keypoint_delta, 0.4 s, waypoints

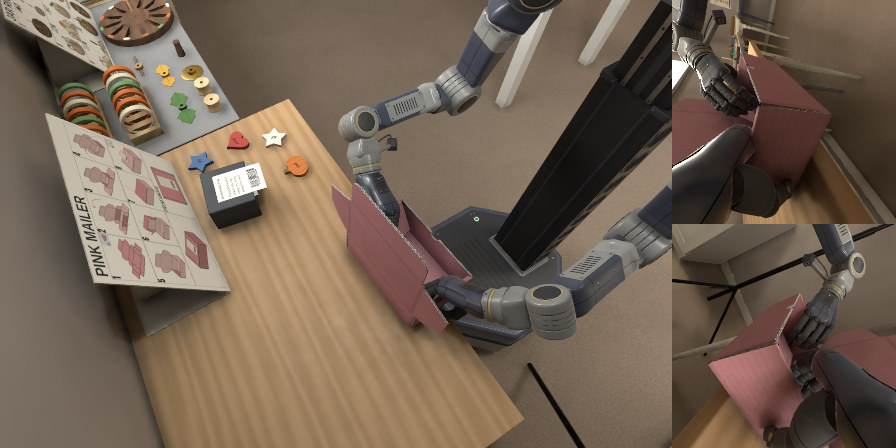R 44 792 413, -29 84 -47, 67 -18 -72, 43, tips 15 17 125, 21 76 126, 5 76 126, -12 76 121, -27 78 109. L 155 808 234, -54 79 -28, 48 2 -88, 4, tips 13 -44 122, 21 -63 124, 5 -63 124, -13 -62 121, -27 -64 109. Base. Camera 832, -4 87 48, 100 5 0

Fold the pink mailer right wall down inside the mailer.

R508503487481494529466511529t501501500i500498500m499490500r500493500l500494500 L500509503497499501502499493t505477488i500511496m500505498r500503499l500500500 B500500500
